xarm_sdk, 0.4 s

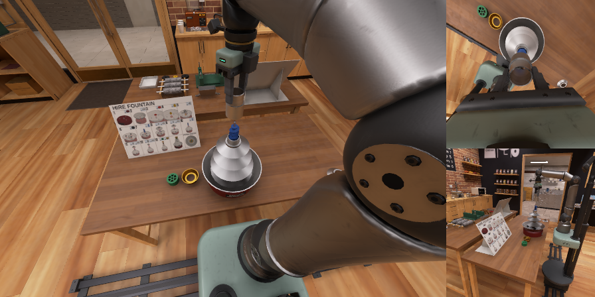R 389 39 476, 0 0 -100, 62 -78 -1, 46. Base. Camera 8 138 710, 63 -10 -77, -16 -99 0
arm.set_servo_cartesian([389.5, 39.5, 476.4, -179.7, -0.1, 38.4])
arm.set_gripper_position(359)
base.move(0.0, 0.0, 0.0)

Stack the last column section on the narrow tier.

arm.set_servo_cartesian([390.0, 35.4, 458.4, -180.1, 0.3, 37.7])
arm.set_gripper_position(281)
base.move(0.1, -0.2, 0.0)
